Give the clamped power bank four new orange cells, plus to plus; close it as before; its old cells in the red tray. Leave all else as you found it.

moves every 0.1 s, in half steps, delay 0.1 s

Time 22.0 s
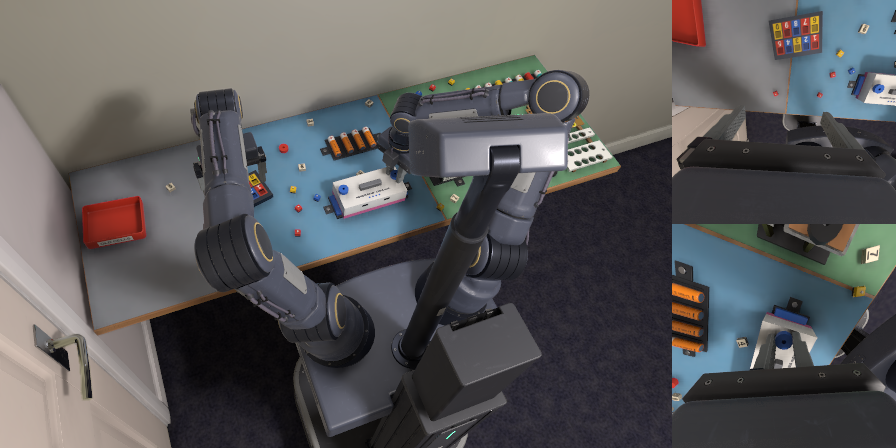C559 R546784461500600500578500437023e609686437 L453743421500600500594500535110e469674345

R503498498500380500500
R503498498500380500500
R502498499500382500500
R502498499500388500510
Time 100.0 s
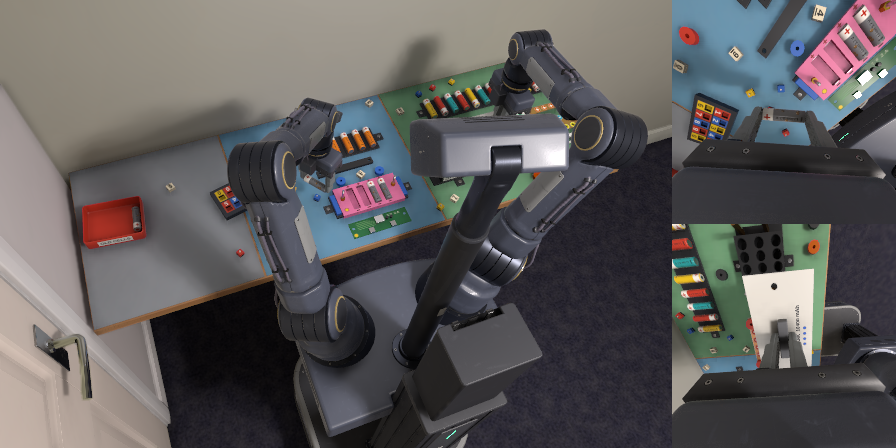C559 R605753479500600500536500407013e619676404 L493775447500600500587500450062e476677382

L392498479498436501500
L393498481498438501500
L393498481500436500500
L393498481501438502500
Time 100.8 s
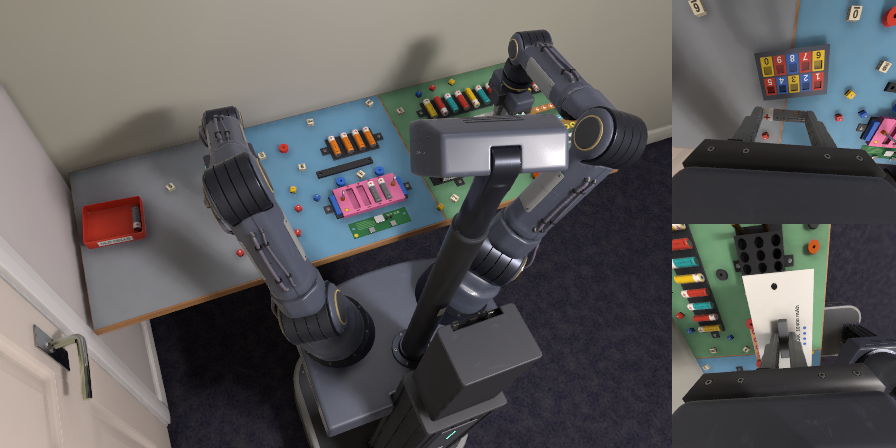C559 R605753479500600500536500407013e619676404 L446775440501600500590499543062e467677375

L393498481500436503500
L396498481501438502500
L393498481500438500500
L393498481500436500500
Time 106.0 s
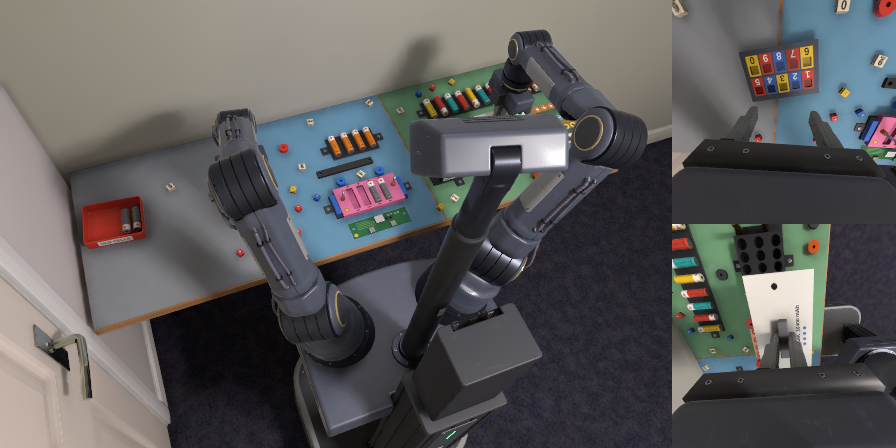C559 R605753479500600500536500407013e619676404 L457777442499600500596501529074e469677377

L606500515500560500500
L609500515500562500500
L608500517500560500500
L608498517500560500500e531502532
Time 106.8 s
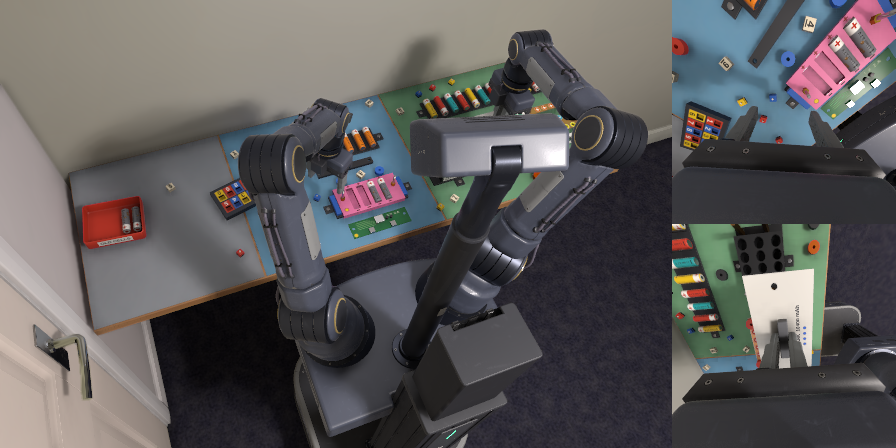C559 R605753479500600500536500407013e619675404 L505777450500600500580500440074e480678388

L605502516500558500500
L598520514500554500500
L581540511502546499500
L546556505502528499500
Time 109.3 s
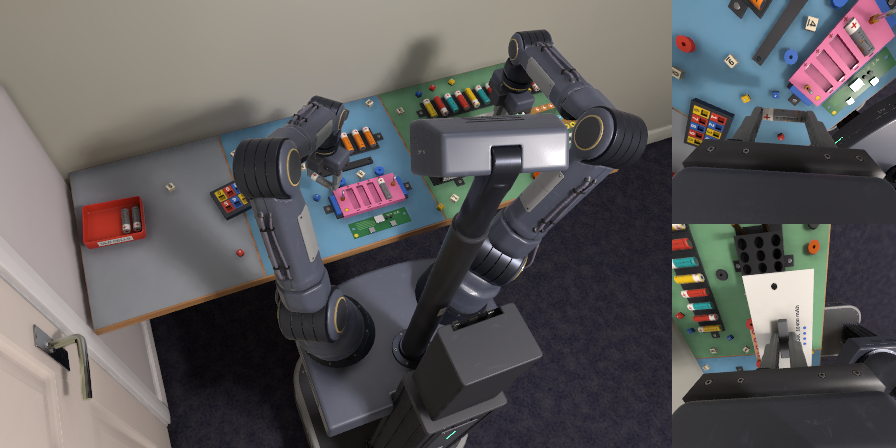C559 R605753479500600500536500407013e619675404 L497775448501600500587500450062e477677383

L392500479498442501500
L392498479498442501500
L392498479501442502500
L394498479501442502500
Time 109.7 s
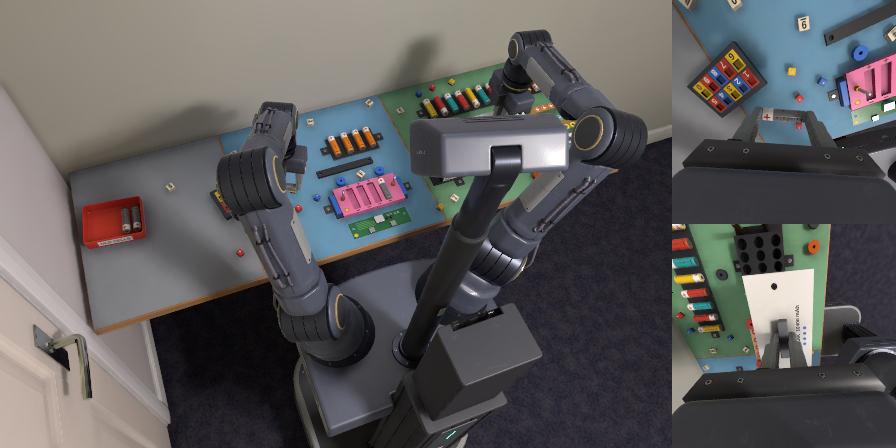C559 R605753479500600500536500407013e619675404 L474775445501600500600499493062e471676377

L393498481500442500500
L393500481500442500500
L394500479500442500500
L393498478500442503500
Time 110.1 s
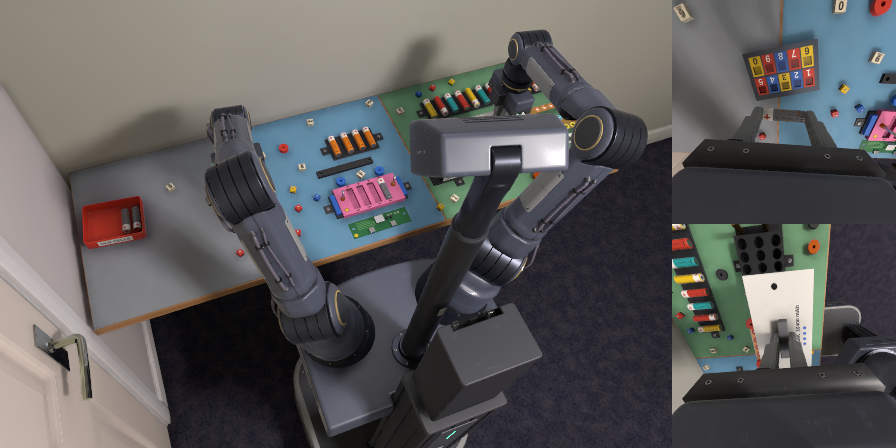C559 R605753479500600500536500407013e619675404 L447775440501600500591499542062e467677375

L392498479500440503500
L393498481500442500500
L392498479500442500500
L394500479501442502500e477522532
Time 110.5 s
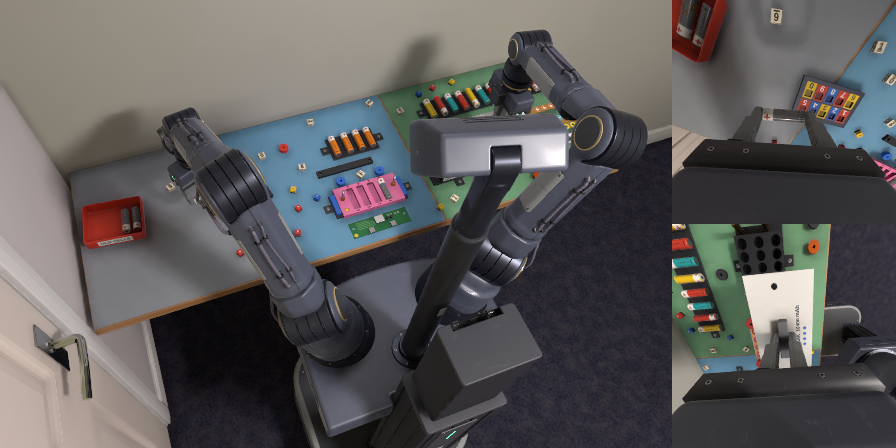C559 R605753479500600500536500407013e619675404 L426775437500600500568500574062e463680378

L394500479501442502500
L396498481500442500500
L393498481500442500500
L390498480501442502500
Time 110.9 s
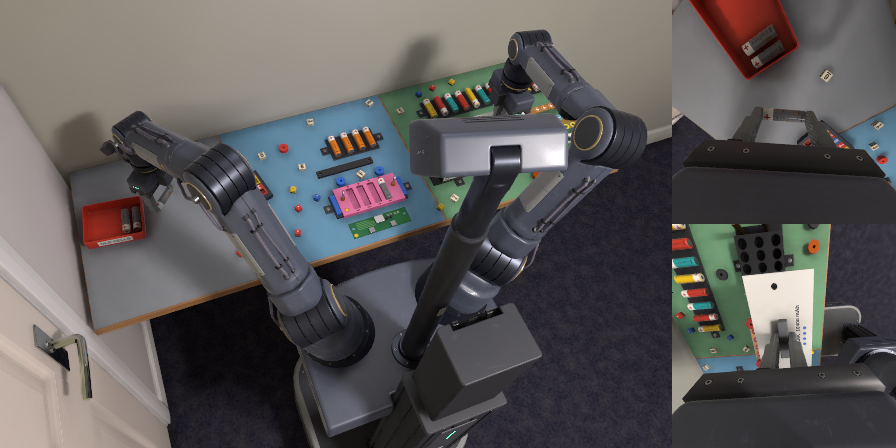C559 R605752479500600500536500407013e619675404 L403775433501600500529500596062e457685385

L394504479501442502500
L406522481500446500500
L420544483500456500500
L450552490501474502500
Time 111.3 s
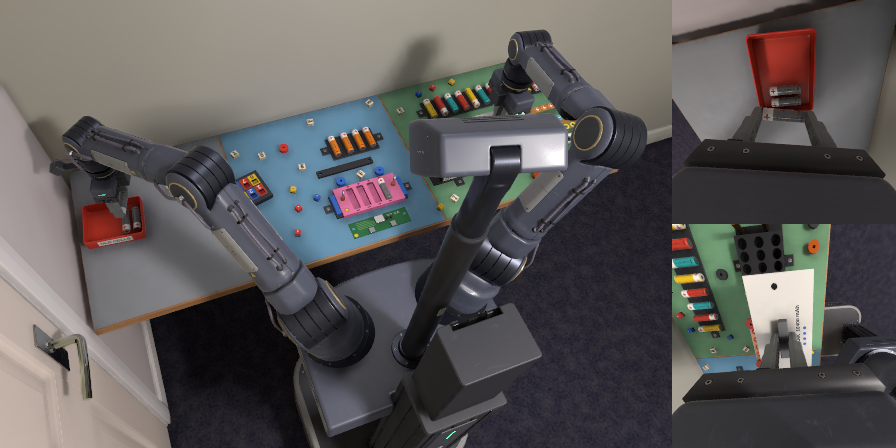C559 R605752479500600500536500407013e619675404 L380777429501600500486500599062e446697392

L482546496501490502500
L499526498
L502508499
hold
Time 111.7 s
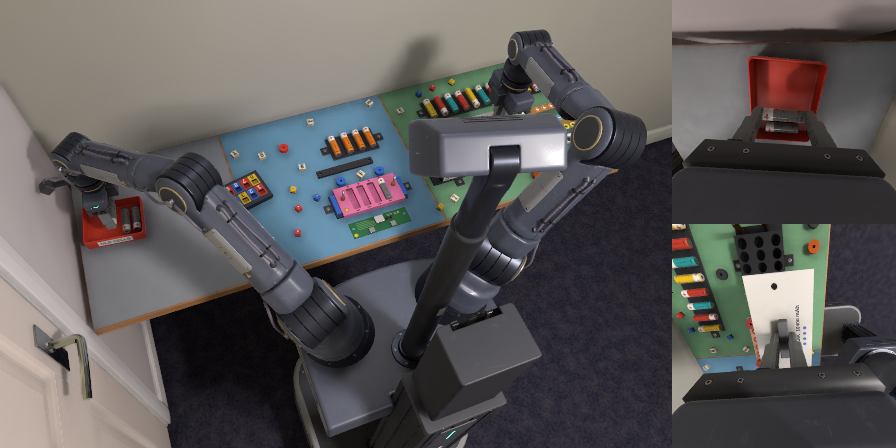C559 R605752479500600500536500407013e619675404 L374787428501600500474500597062e440705395

hold
hold
L500522500
L499544498498500501500
L499544496
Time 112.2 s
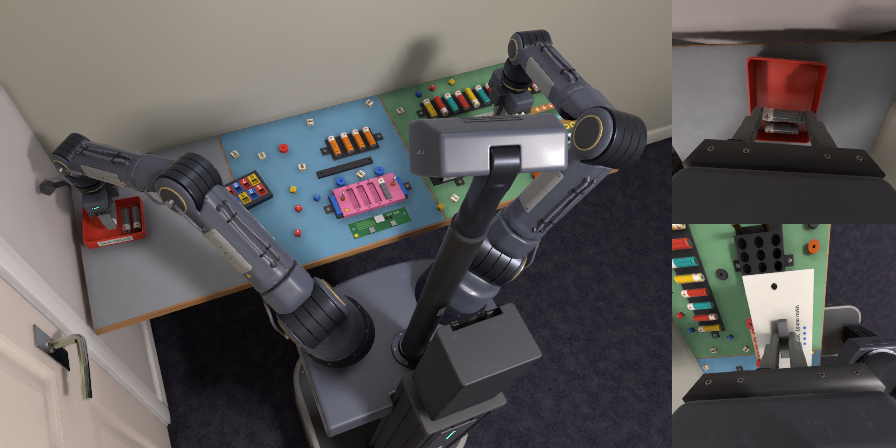C559 R605752479500600500536500407013e619675404 L373788428500600500475500597062e440705395

L500528497501500502510
L502512499501500502508
L502504499
hold
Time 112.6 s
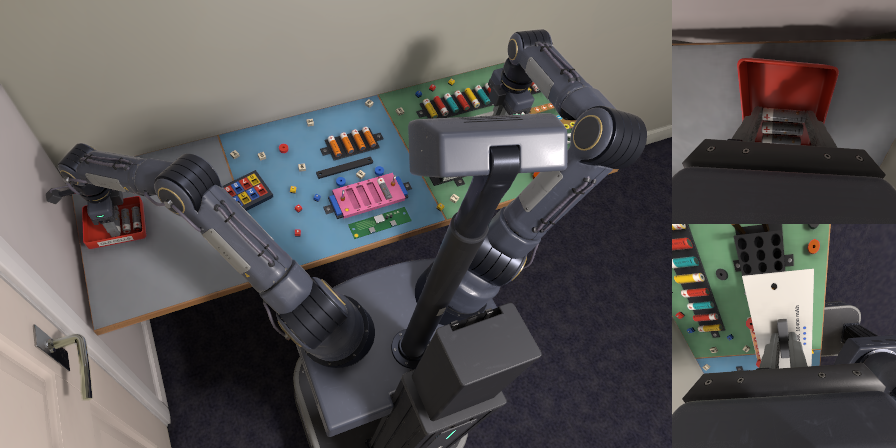C559 R605752479500600500536500407013e619675404 L373795428500600500475500597062e439708396

hold
hold
hold
hold
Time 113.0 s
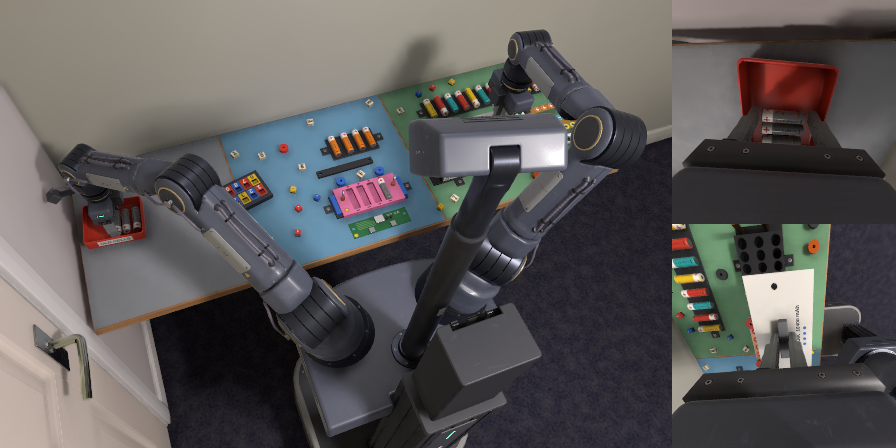C559 R605752479500600500536500407013e619675404 L373796428499600500475500597070e439708396

L500476497
L503452498
L516428501500506500500
L534416505500516500504
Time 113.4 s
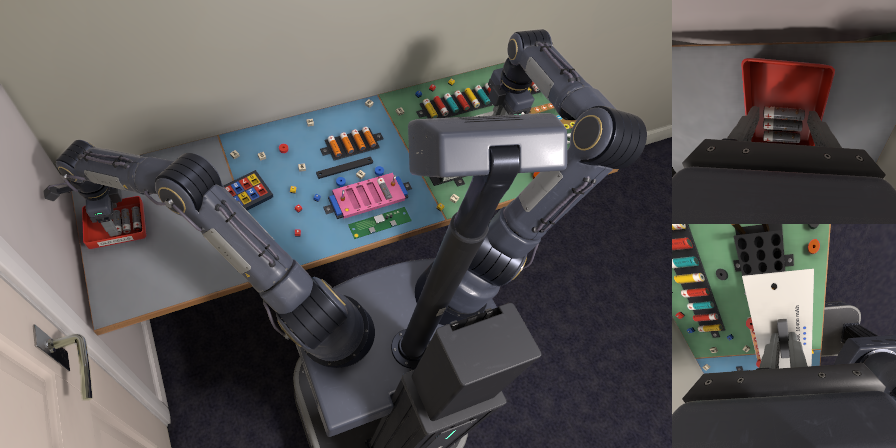C559 R605752479500600500536500407013e619675404 L373791428499600500475500597070e440706395

L567434512500534500500
L593466517500548500500
L607486519499556498500
L609494518499556498500
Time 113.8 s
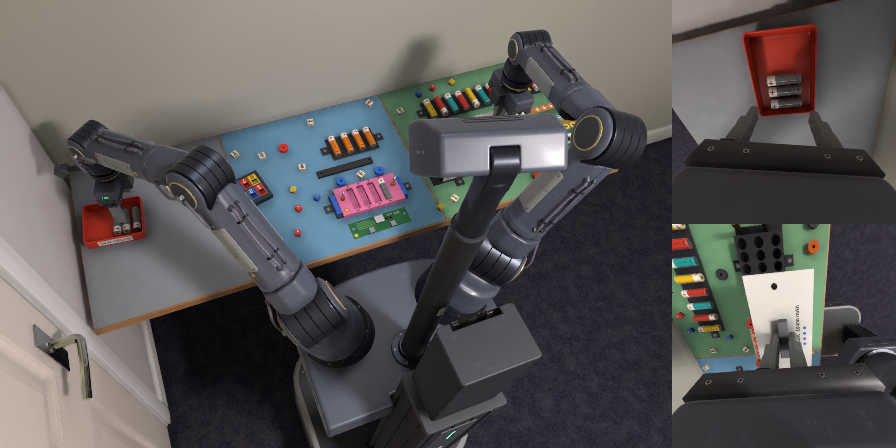C559 R605752479500600500536500407013e619675404 L386778430499600500498500600074e449693391

L609498518500556500500
L612500519500558500500
L610500520499556498500
L607498519499556498500
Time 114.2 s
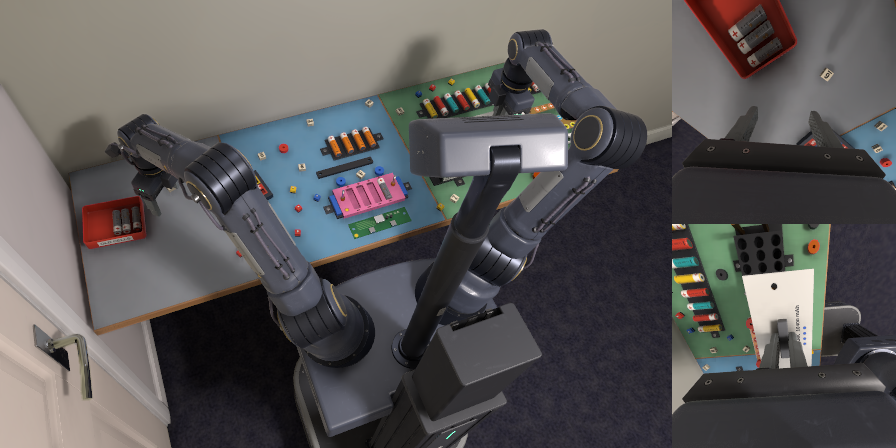C559 R605752479500600500536500407013e619675404 L410778434499600500541500591074e459684384

L607498519500556500500
L612498519502558499500
L610498517500556497500
L606500518499556498500
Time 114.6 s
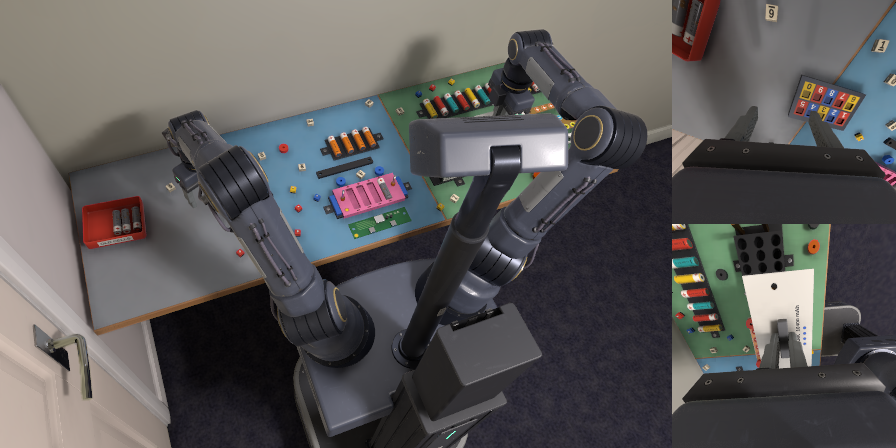C559 R605753479500600500536500407013e619675404 L434778439499600500575500566074e465679378

L607500519500556500500
L610500520500556500500
L609498518500556500500
L610498517500558500500
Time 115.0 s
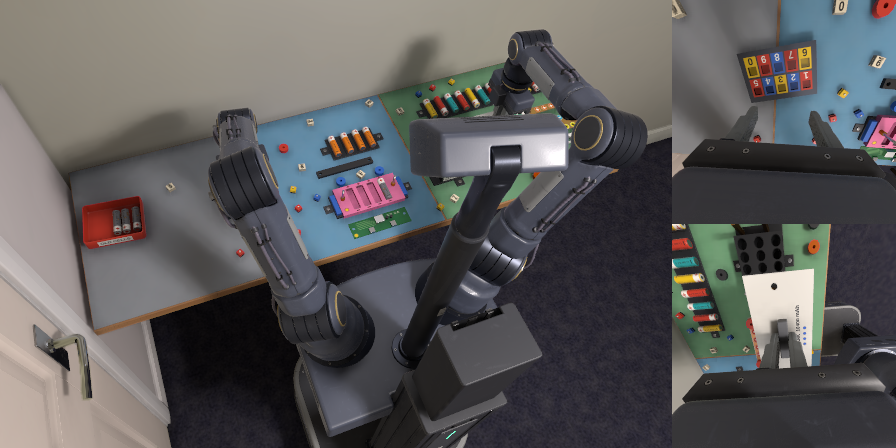C559 R605753479500600500536500407013e619675404 L458778443499600500596501529074e469677378

L608500517499556498500
L610500520499558498500
L610500520500558500500e530502530
L609498518502556499500e533502530
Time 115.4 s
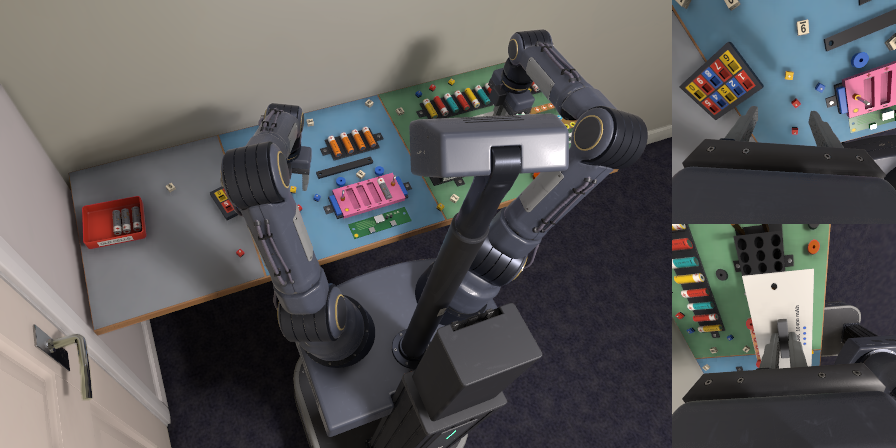C559 R605753479500600500536500407013e619675404 L482778447499600499599501486074e474677382

L609498518500556497500
L607498519499556498500
L607500519500556500500
L610500520502558499500
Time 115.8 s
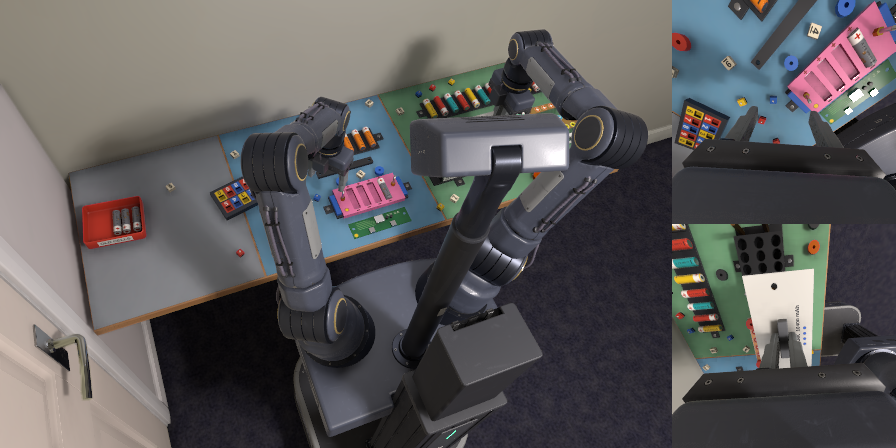C559 R605753479500600500536500407013e619675404 L505778451500600499584500446074e481678389

L609500518502558499500
L605502516500556500500
L596520515500550500500
L581540514502542499500
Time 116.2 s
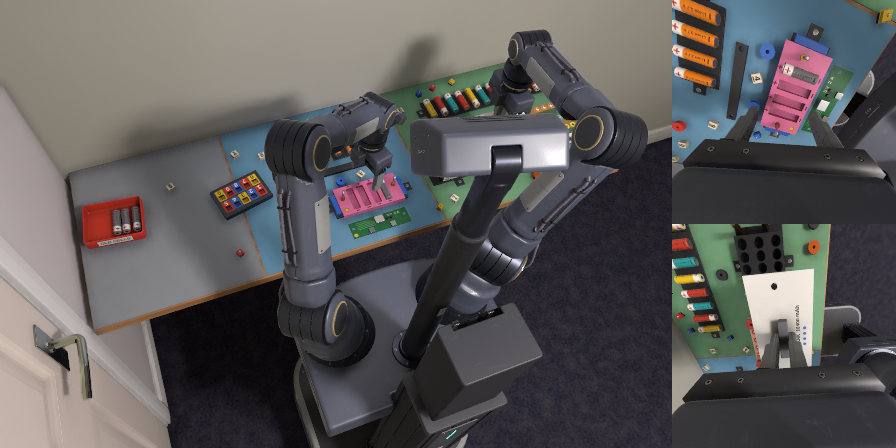C559 R605753479500600500536500407013e619675404 L529778455499600500553500415074e491682399

L549558508502526499500
L513562500
L498550497
L498530497500500497476
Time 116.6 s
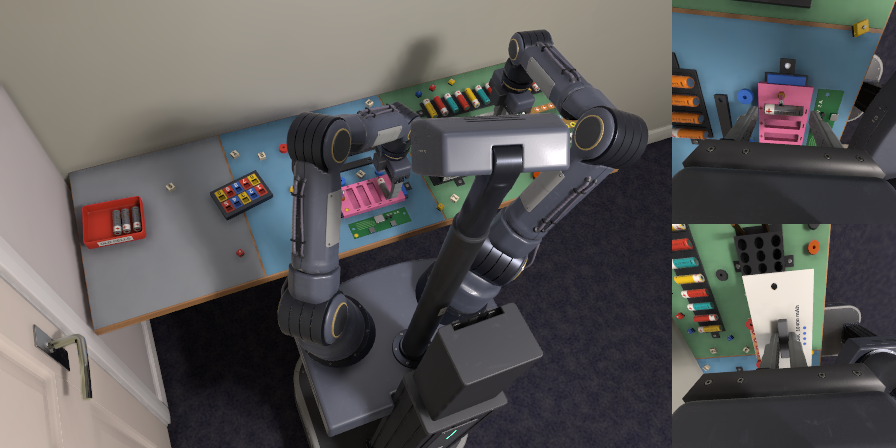C559 R605753479500600500536500407013e619675404 L541790457499600500535500406074e498688408

L499512498
L499502498500500500500
hold
hold
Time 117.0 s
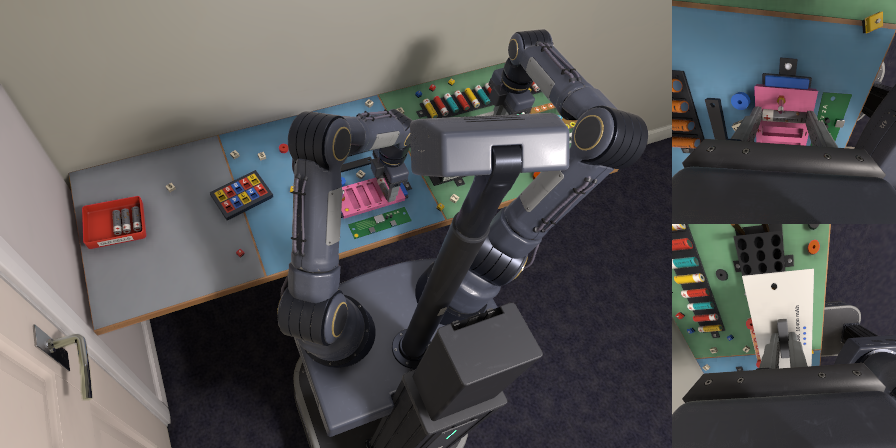C559 R605753479500600500536500407013e619675404 L541794457500600500535500406062e498690410

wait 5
L498500497
hold
hold
L498486497
L498468497
L499436498
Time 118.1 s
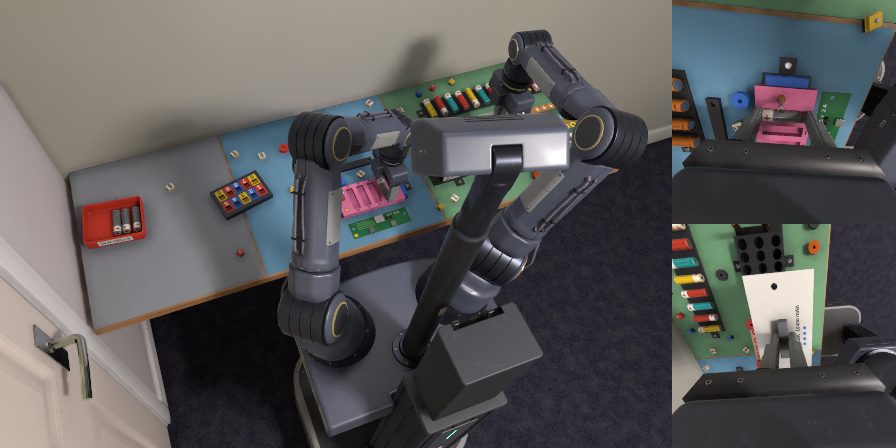C559 R605753479500600500536500407013e619675404 L540793457500600500535500406062e498689409

L493416498500496500500
L463428490500482500500
L429444486500466500500
L404468479500452500500
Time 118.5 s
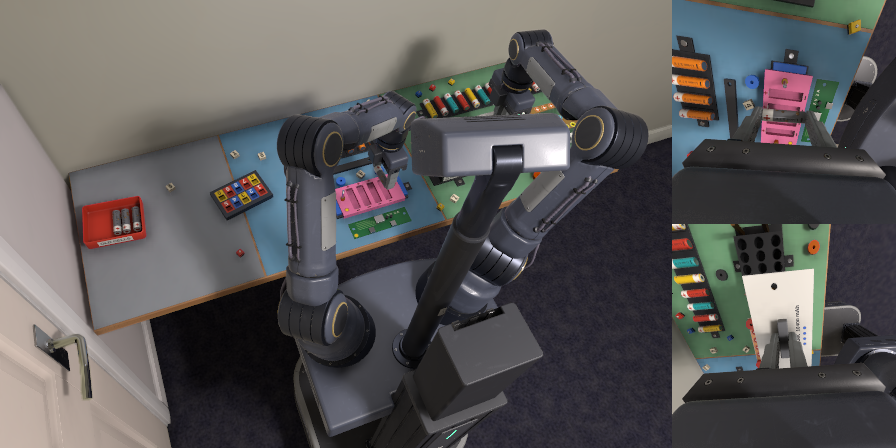C559 R605753479500600500536500407013e619675404 L535778456500600500544500410062e494684403

L398490477500448500500
L392498479500446500500
L389498479500444500500
L389498476500444500500
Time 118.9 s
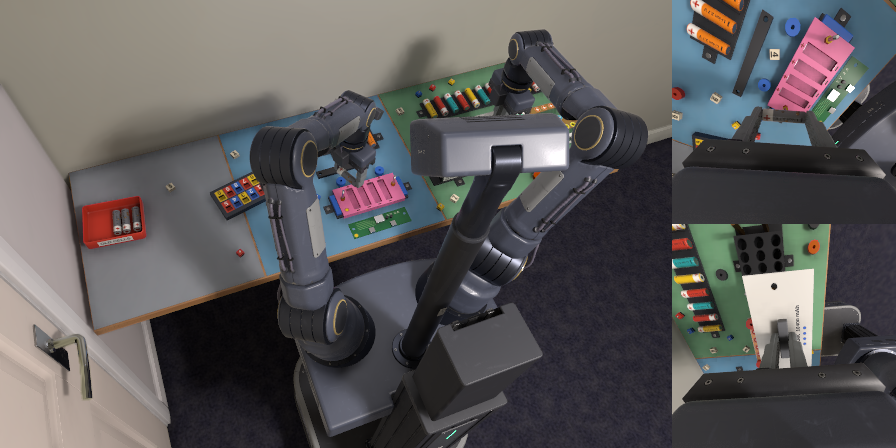C559 R605753479500600500536500407013e619675404 L510775452500600500578500438062e481678389

L389498476498444501500
L392498476498446501500
L390498477501444502500
L392500479501446502500
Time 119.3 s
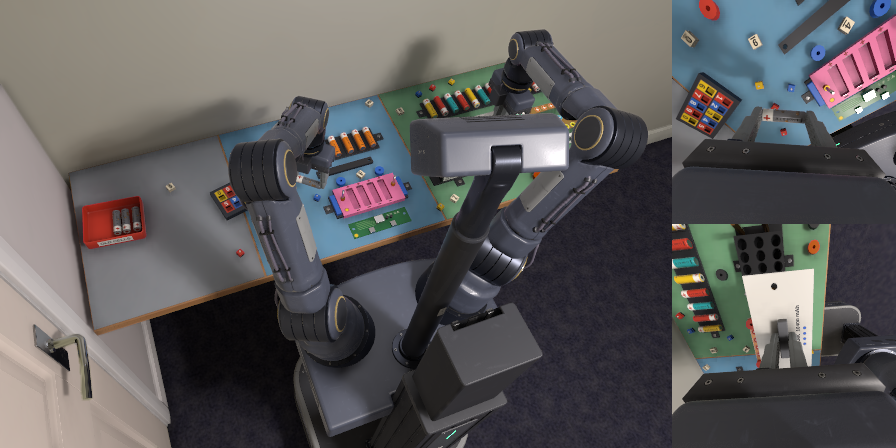C559 R605753479500600500536500407013e619675404 L489775448500600500596500471062e476677383

L393498478500448500500
L393498478500446500500
L390498477500444500500
L390498477498444501500
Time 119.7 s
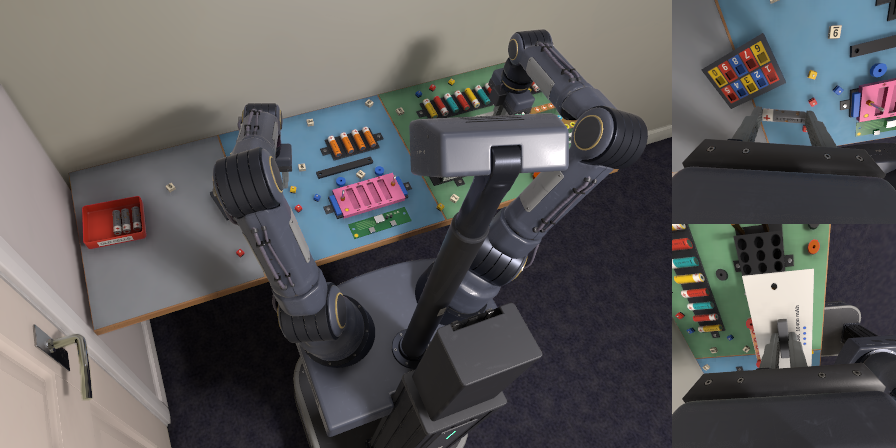C559 R605753479500600500536500407013e619675404 L465775444500600500599500511062e471676377

L390498477500446503500
L393498478501446502500
L390498477501446502500
L390500477500446500500
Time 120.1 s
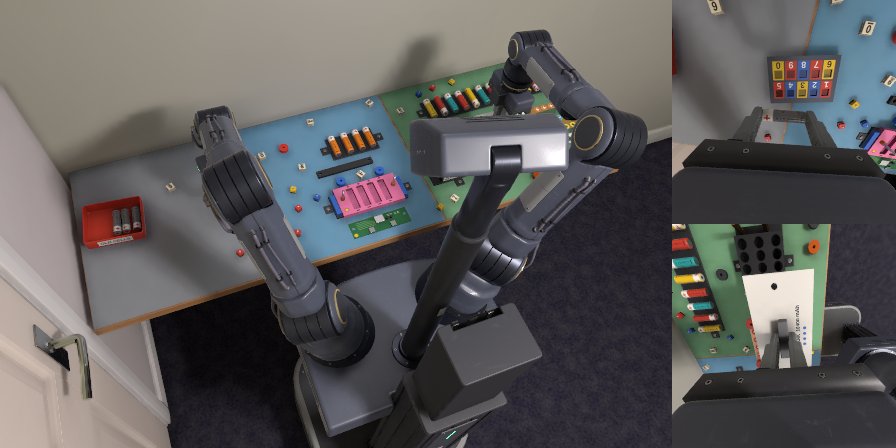C559 R605753479500600500536500407013e619675404 L442775440500600500586500551062e467677376

L390500477500444500500
L393498478500446500500
L393498478501446502500
L390498477501444502500
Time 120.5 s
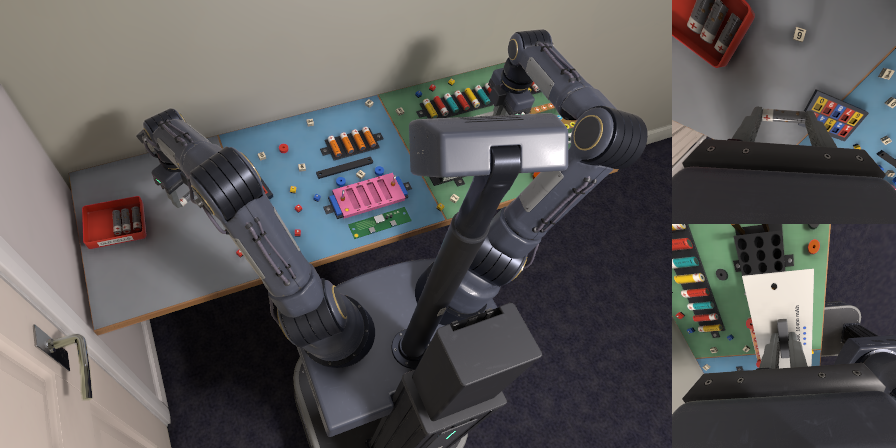C559 R605753479500600500536500407013e619675404 L418775435500600500558500581062e462681379

L393498478501446502500e470532537
L390498477500446500500e464540539
L393498478500446500500
L392500476498444501500
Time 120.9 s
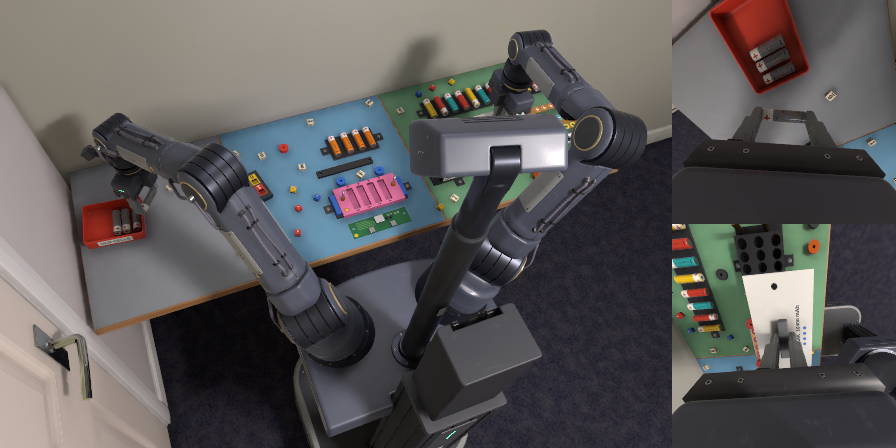C559 R605753479500600500536500407013e619676404 L394775431500600500521500598062e455688387

L396504478501446502500
L406522481501452502500
L418542484501460502500
L450552490501474502500
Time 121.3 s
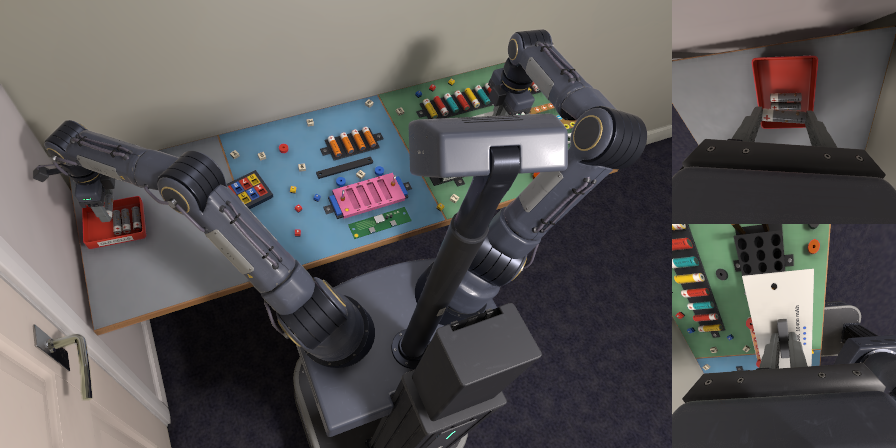C559 R605752479500600500536500407013e619676404 L372778427500600500482500598062e442701393

L479548496
L496526498501498502500
hold
hold
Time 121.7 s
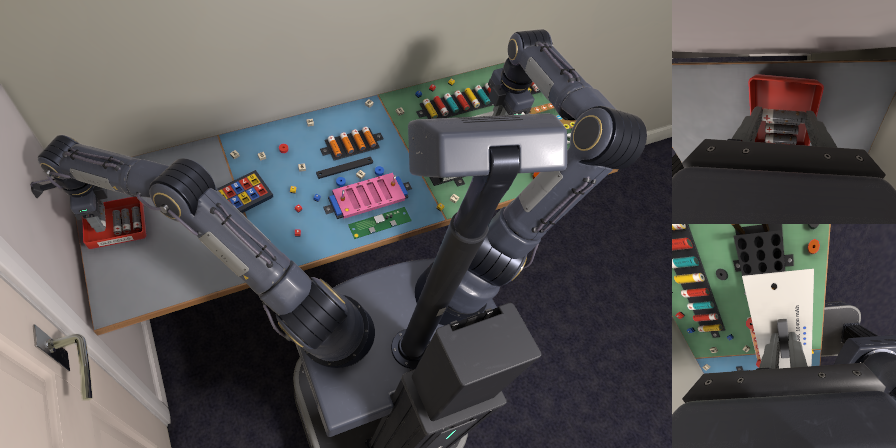C559 R605752479500600500536500407013e619676404 L367787426500600500474500597062e437709395

hold
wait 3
L504498499
hold
L503496500
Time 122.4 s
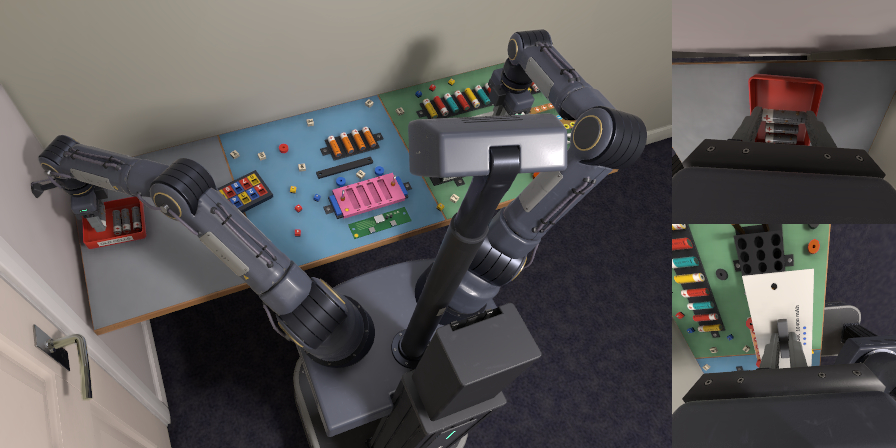C559 R605752479500600500536500407013e619676404 L368787426500600501474499597062e437709395

hold
L502498499
L502504499
L502524499
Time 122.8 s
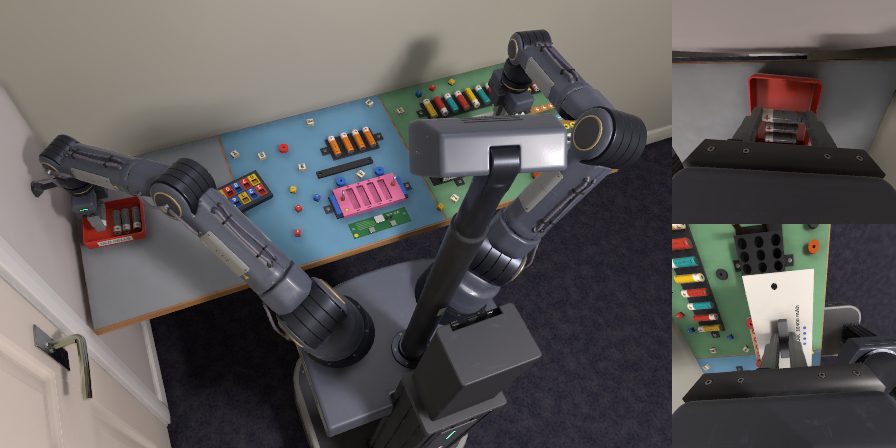C559 R605752479500600500536500407013e619676404 L368786427500600500474499597062e437709395

L499542498
L499540498
L500528497498500501510
L502514499498500501508
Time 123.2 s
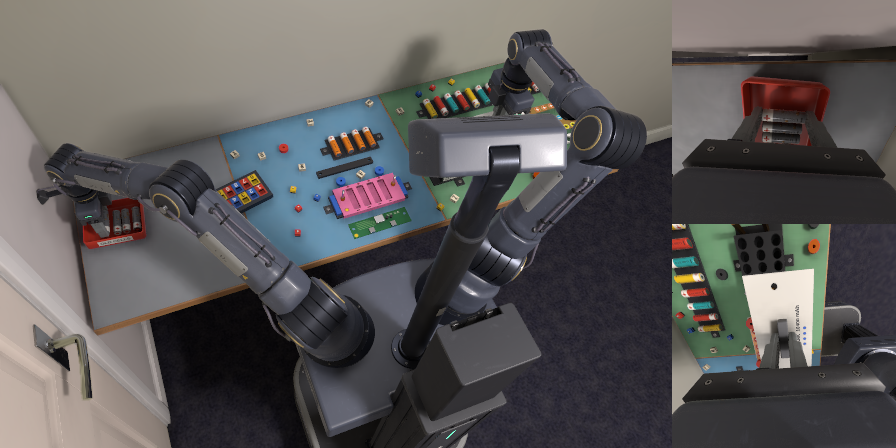C559 R605752479500600500536500407013e619676404 L367794427500600500474500597062e436711396

L502502499
hold
hold
hold
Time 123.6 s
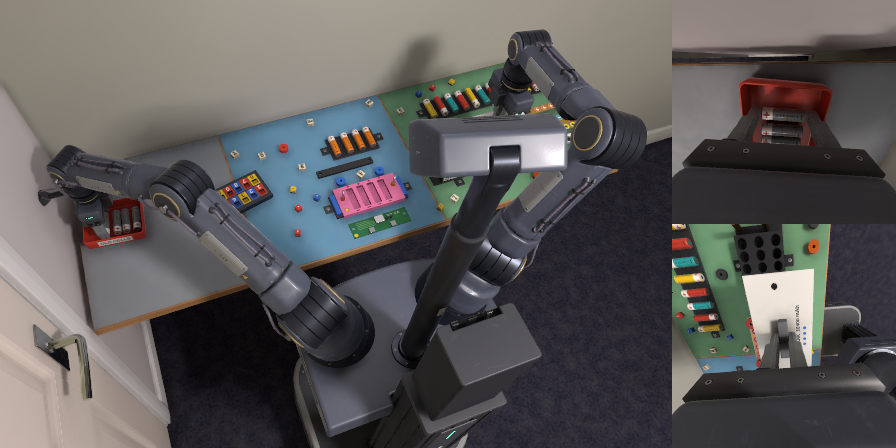C559 R605752479500600500536500407013e619676404 L367796427500600500474500597070e436712396

hold
hold
L502478499
L504454499
L514428505500506500500
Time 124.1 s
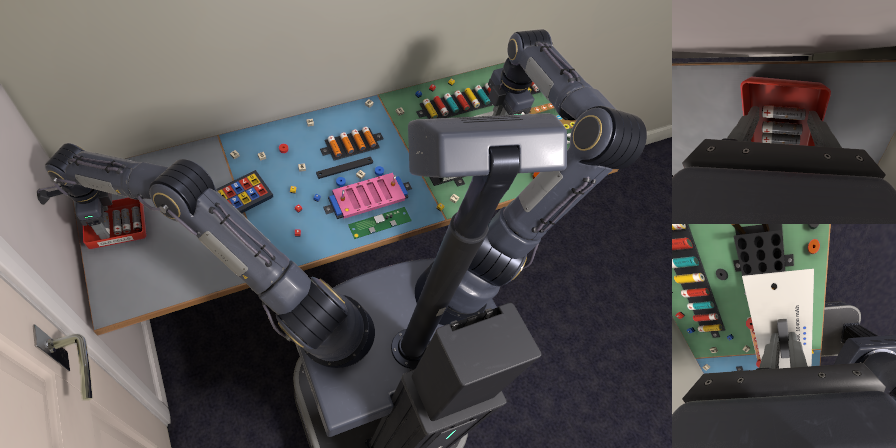C559 R605752479500600500536500407013e619676404 L367793427500600500474500597070e436712396

L530418513500518500505
L558432527500536500500
L582464539499550498500
L593486543499556498500
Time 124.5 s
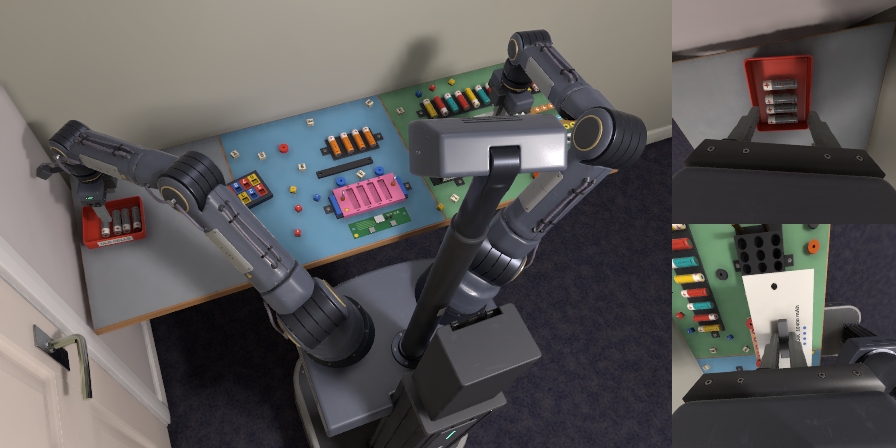C559 R605752479500600500536500407013e619676404 L376778431499600500493500600070e442702394

L599494545500562500500
L597498545500560500500
L601500547500562500500
L595500543500560500500
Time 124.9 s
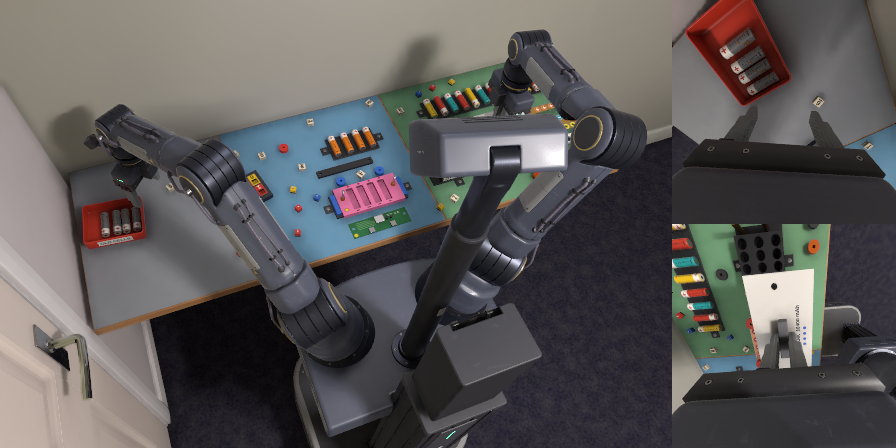C559 R605752479500600500536500407013e619676404 L397778441499600500538501593075e452693393

L597498545500560497500
L597498545500560497500
L597498545500560500500
L599498545500560500500
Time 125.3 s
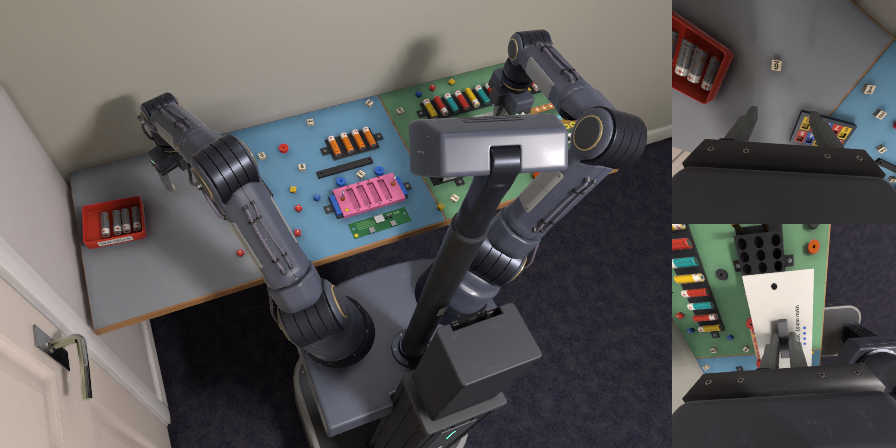C559 R605753479500600500536500407013e619676404 L418778451500600500575500566075e459688392

L599498545500560500500
L597500545500560500500
L598500547499562498500
L597500545499560498500
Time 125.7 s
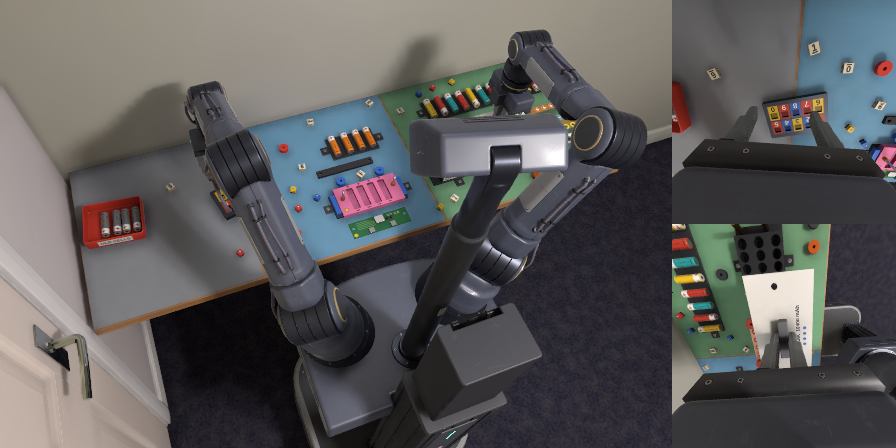C559 R605753479500600500536500407013e619676404 L440778461499600500597501526075e464686393

L597500545502560499500
L597498545502560499500
L597498545500560500500
L598498547500560500500
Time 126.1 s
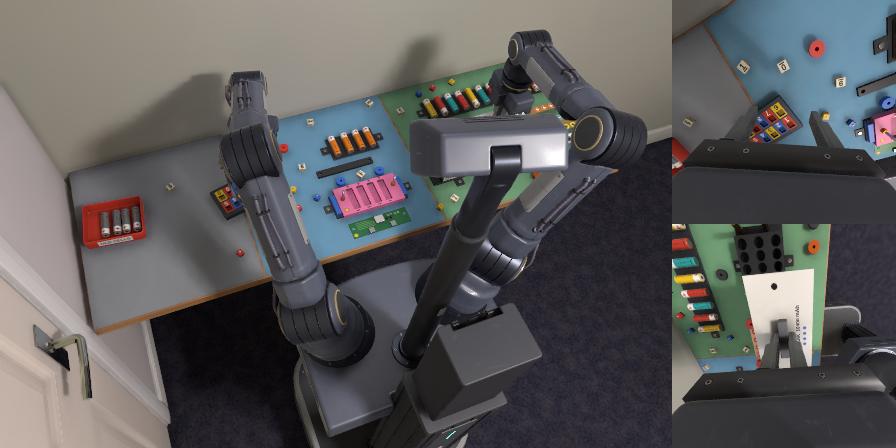C559 R605753479500600500536500407013e619676404 L461778471500600500598500480075e469687399

L597500545500560500500
L595500543502558499500
L598498544500560497500
L595498543500560500500
